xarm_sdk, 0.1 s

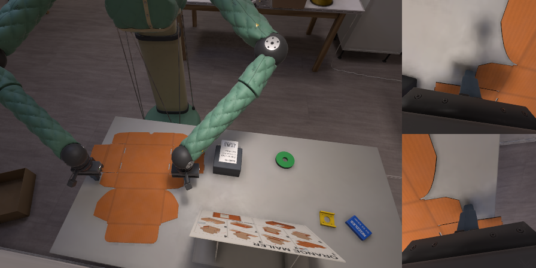R 821 -155 12, 0 0 -100, 2 -100 0, 0. L 816 256 12, 0 -1 -100, 1 -100 1, 0. Base. Camera 1217 360 959, -57 -5 -82, -5 100 -3
right.set_servo_cartesian([820.7, -155.3, 12.0, -180.0, 0.0, 1.0])
right.set_gripper_position(0)
left.set_servo_cartesian([815.7, 255.6, 12.0, 179.7, 0.0, 0.6])
left.set_gripper_position(0)
base.move(0.0, 0.0, 0.0)

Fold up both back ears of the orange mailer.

right.set_servo_cartesian([820.4, -153.3, 9.7, -180.0, 0.1, 1.0])
right.set_gripper_position(10)
left.set_servo_cartesian([815.6, 254.0, 11.5, 179.7, 0.1, 0.6])
